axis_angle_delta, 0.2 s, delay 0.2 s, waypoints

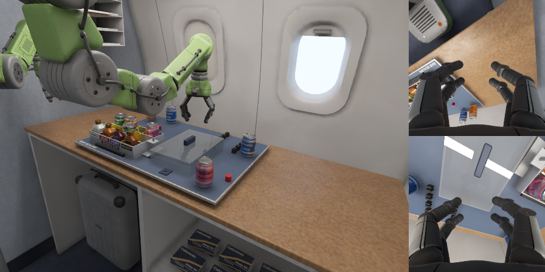R 578 -150 155, 9 6 -99, -44 90 2, 55, tips 18 -35 147, 18 36 146, -18 36 146, -18 -36 147. L 363 444 172, 15 -9 -98, 50 86 0, 51, tips 18 33 147, 18 -33 147, -18 -32 147, -18 33 147. Base. Camera -151 -629 435, 79 48 -38, 54 -84 5

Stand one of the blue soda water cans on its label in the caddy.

right position: 3.2 -9.6 -0.1; rotation: -0.05 0.11 -0.99 25.9; gripper: 5.6; thumb: 0.0 0.0 0.0; index: 0.0 0.0 0.0; middle: 0.0 0.1 0.0; ring: 0.0 -0.1 0.0
left position: 0.0 0.0 0.0; rotation: 0.64 0.70 -0.30 0.3; gripper: 5.1; thumb: 0.0 0.1 0.0; index: 0.0 0.0 0.0; middle: 0.0 0.0 0.0; ring: 0.0 -0.1 0.0
base: 0.0 0.0 0.0
